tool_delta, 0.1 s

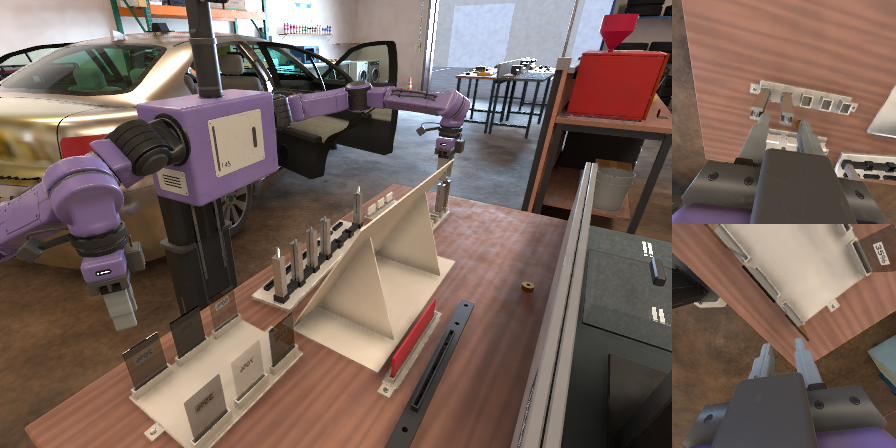R -338 388 457, 0 100 0, 43 0 -90, 30. L 343 385 1114, 0 100 0, -56 0 -83, 40. Base. Camera 537, 0 45 89, 100 1 0

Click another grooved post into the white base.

R500500500 L500501506500500500500 B500500500
